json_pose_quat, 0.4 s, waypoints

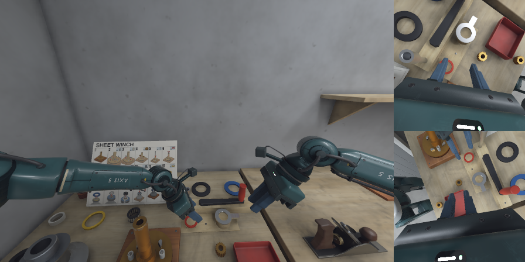R 341 -271 220, 23 46 -86, 90 -44 0, 21. L 455 -128 108, 2 -53 -85, -100 -6 1, 52. Base. Head -18 19. Camera 118 -28 541, 90 -28 -33, -30 -95 0
{"right": {"position": [0.341, -0.271, 0.220], "rotation": [0.142, -0.817, -0.510, -0.228], "gripper": 0.021}, "left": {"position": [0.455, -0.128, 0.108], "rotation": [0.195, 0.700, -0.658, 0.197], "gripper": 0.052}, "base": [0.000, 0.000, 0.000], "head": [-0.306, 0.340]}

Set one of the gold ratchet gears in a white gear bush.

{"right": {"position": [0.339, -0.282, 0.225], "rotation": [0.138, -0.816, -0.515, -0.224]}, "left": {"position": [0.386, -0.180, 0.071], "rotation": [0.193, 0.668, -0.697, 0.174]}, "base": [-0.001, 0.000, 0.000]}
